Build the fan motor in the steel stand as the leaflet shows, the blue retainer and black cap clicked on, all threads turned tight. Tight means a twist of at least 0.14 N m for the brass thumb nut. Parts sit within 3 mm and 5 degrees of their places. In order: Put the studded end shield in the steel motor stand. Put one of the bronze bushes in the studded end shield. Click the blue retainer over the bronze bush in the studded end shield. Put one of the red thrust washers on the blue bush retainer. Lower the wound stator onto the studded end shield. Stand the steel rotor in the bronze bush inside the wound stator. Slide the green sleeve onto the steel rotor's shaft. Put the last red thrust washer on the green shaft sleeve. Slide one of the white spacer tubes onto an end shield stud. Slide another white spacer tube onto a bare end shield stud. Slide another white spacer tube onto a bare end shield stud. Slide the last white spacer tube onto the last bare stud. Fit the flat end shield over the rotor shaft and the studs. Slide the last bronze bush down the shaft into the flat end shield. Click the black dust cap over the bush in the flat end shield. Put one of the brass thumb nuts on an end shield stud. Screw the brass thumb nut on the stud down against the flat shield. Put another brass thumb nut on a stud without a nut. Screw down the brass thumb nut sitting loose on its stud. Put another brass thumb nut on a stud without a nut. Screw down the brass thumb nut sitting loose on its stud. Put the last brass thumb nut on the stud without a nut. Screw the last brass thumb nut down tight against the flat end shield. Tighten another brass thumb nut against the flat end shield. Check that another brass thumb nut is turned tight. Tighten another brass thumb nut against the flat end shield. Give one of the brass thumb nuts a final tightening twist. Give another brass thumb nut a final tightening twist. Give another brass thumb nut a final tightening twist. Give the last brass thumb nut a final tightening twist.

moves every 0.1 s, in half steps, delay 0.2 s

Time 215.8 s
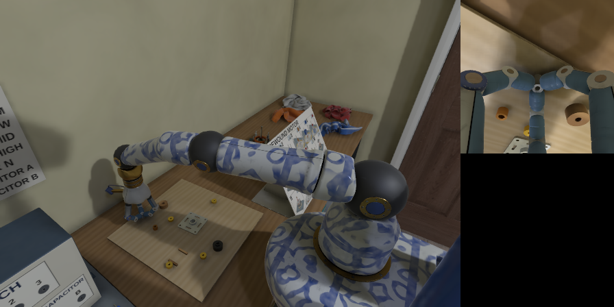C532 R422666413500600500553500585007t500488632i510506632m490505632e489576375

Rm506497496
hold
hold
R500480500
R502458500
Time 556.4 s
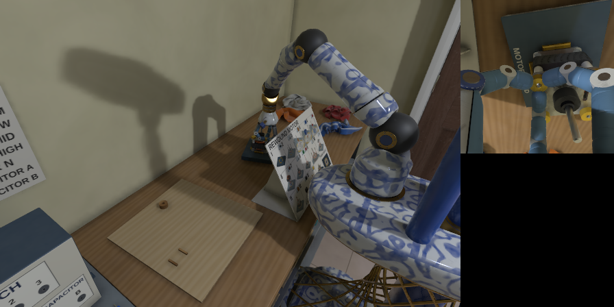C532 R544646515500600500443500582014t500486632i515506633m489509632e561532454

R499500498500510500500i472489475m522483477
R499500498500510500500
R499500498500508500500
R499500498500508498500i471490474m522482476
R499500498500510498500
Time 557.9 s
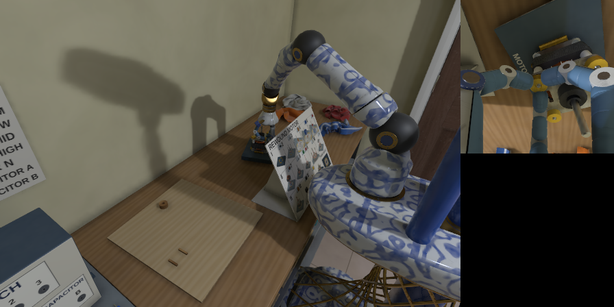C532 R544646515500600500465500594014t500486632i516504633m489510633e559533453

R500500500500510500500
R500500500500510500500m520477476
R500500500500510500500
R500500500500510500500t501518485i468495473m519477476
R500500500500510500500
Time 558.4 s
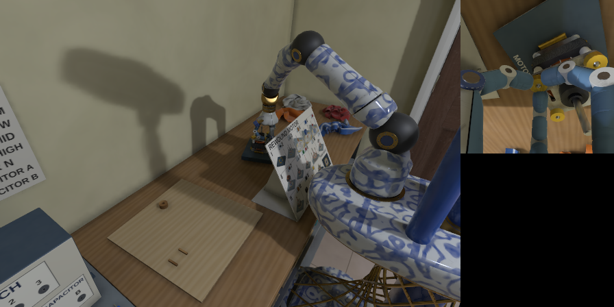C532 R544646515500600500472500596014t500486632i515504633m489510633e559533452

R500500500500510500500
R500500500500510500500
R500500500500510500500t501518485i468497473m519476475
R500500500500510500500
R500500500500510500500
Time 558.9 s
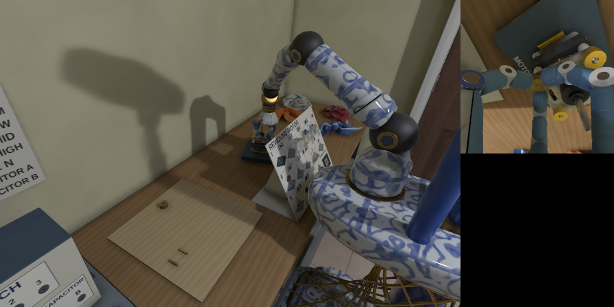C532 R543646515500600500480500598014t500486632i515504633m489511633e558533452

R502500500500510500500
R502500500500510500500t501518485i468498473m519474475
hold
hold
hold
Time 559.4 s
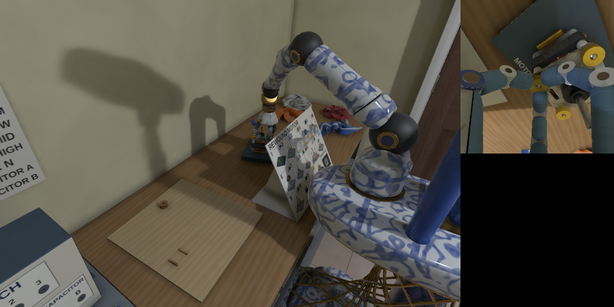C532 R543646515500600500487500599014t500486632i515504633m489510633e557534452

Rt501518485i467499473m518473474
hold
hold
Rt501510493i480496486m514487488
Rt500500501i500499500m501501500
Rt500499500i501500500m500501500
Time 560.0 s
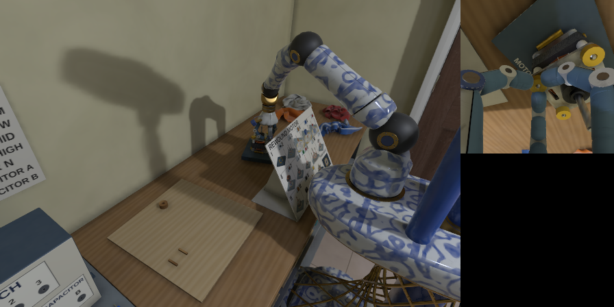C532 R543646515500600500487500599013t500486632i515505633m488509633e557534452

Rt500498500i502501500m499502500
Rt500497500i502502500m498501500
Rt500497500m497501500
Rt500495500i503505500m495501500
Ri502504500m496500500
Ri501503499
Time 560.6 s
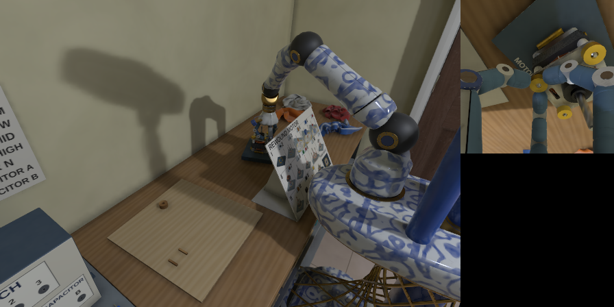C532 R544646515500600500488500599020t500483632i518506633m486512633e557534452

Ri499502499m498499499
hold
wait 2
R500500500500460500500
R500502500500420500500
R500500500500408500500
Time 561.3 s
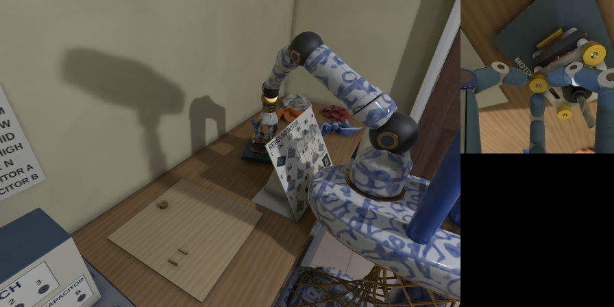C532 R544646515500600500488500599026t500479632i518511632m482511632e557534452

R500498500500412500500e518492511
R500498500500446500500
hold
R500500500500498500500
hold
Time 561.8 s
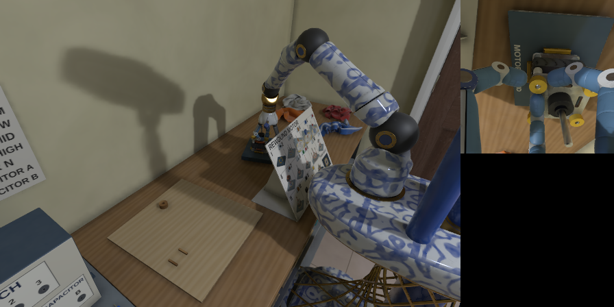C532 R544646515500600500427499568026t500479632i518511632m482511632e562532455

Rt500503500i498499500m502499500
Rt500505500i496498500m504498500
Ri496498500
Rt500504500i496498500m504498500
Rt500503500i496497500m504498500
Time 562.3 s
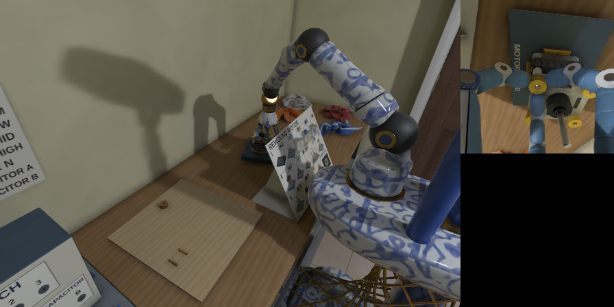C532 R543646515500600500424499566022t500482632i517510632m483510632e562532455

Rt500504500i501500500m499500500
Rt500502497i495497496m505497496
Rt500510492i485491487m515491487
Rt500516487i477487479m523486479
Rt500517487i476487478m524486478
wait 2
R502500500500516500500t500517486i476487477m524486477
R502500500500530500500
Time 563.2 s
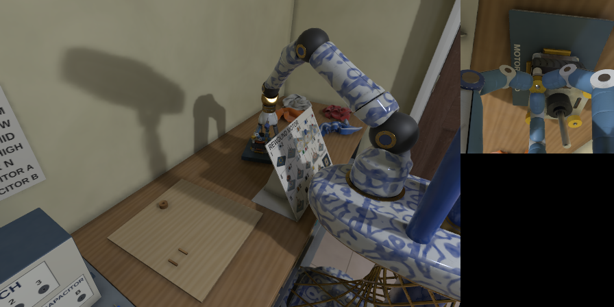C532 R543646515500600500425500566014t500486632i513507632m486508632e562532455

R500500498500534500500
R500500498500532500500
R500500498500522500500
R500500498500514500500i473490476m522484477
R500500498500510500500
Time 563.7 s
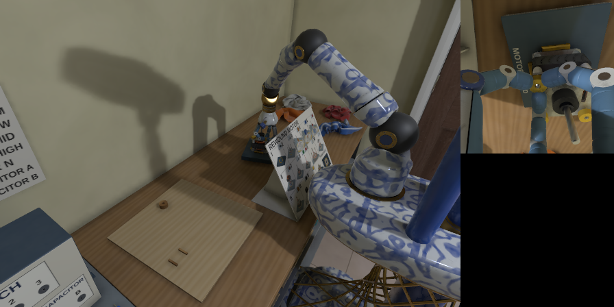C532 R543646515500600500440499580014t500486631i515505632m488509632e561532454

R500500498500510500500i472491476m521482477
R500500498500510500500
R500500498500510498500
R500500498500508498500
R499500498500508500500i471493476m520481477
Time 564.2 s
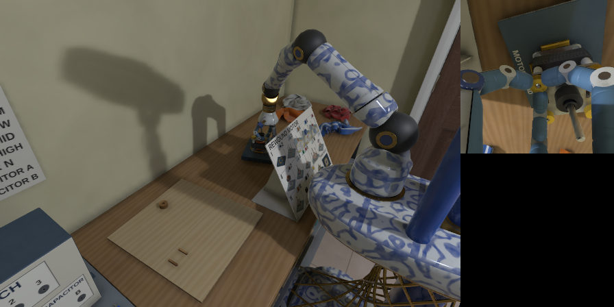C532 R544646515499600500450500587014t500486632i516505632m489511632e560533453

R500500498500510500500
R500500498500510500500
R500500498500510500500i471494476m519479477
R500500498500510500500
R500500498500510500500
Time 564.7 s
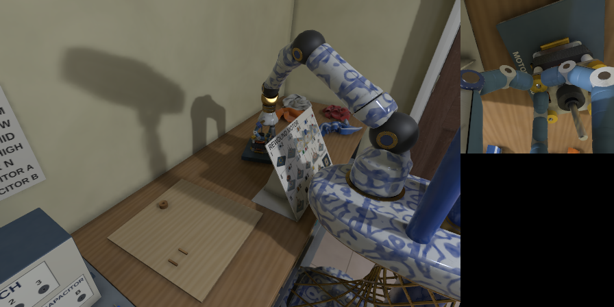C532 R544646515500600500457500590014t500486632i516504632m489511632e559533453

R500500500500510500500i470495476m519478477
R500500500500510500500
R500500500500508500500i470496476m518477477
R500500498500510500500
R500500498500510500500
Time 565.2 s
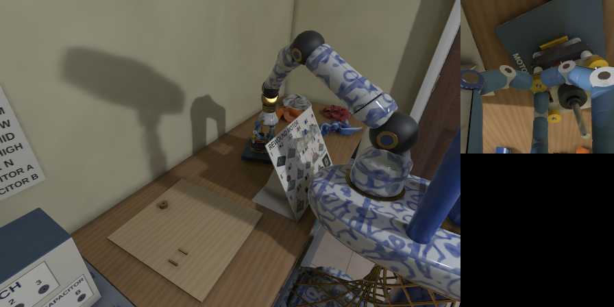C532 R544646515500600500464500593014t500486632i516504632m489512632e559533453

R500500500500510500500i469497476m518476476
R500500500500510500500
R500500500500510500500
R500500500500510500500t501517486m518475475
R500500500500510500500
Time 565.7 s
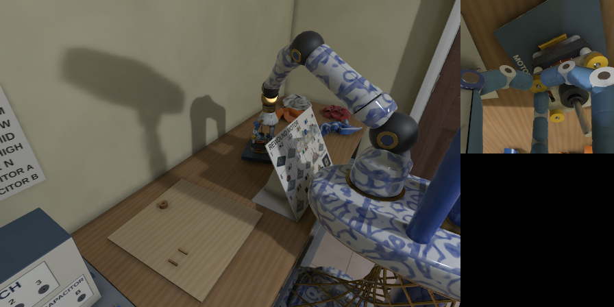C532 R543646515500600500471500596014t500486631i515504632m489512632e558533452

R500500500500510500500t501517487i469499476m517474475
R502500500500512500500
R502500500500512500500
R502500500500510500500
R502500500500510500500t501516487i468500475
